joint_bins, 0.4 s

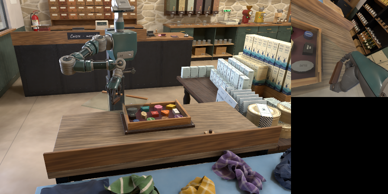R joints 68 54 -83 128 40 -109 116, 455 -202 102, 1 -1 -100, 66 -75 1, 50, tips 15 3 125, 15 91 126, 6 45 63, -10 43 56, -22 42 51. Torso joints 743. Base. Camera 1720 -650 699, -81 42 -40, 46 89 1

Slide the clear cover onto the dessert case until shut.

147 83 96 143 133 118 151 94 128 128 128 128 128 128 128 128 128 128 128 128 128 128 128 128 128 128 128
